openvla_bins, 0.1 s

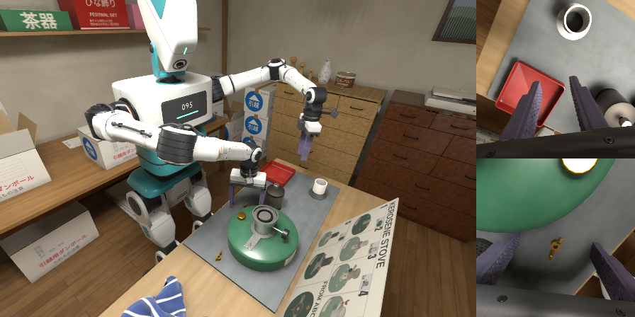R 30 194 917, -5 84 55, -99 -13 11, 105. L 277 -16 972, -5 84 54, 4 54 -84, 42. Base. Camera 682, 5 -84 -54

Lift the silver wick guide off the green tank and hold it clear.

128 120 123 128 129 129 209 128 128 128 128 128 128 83 128 128 128
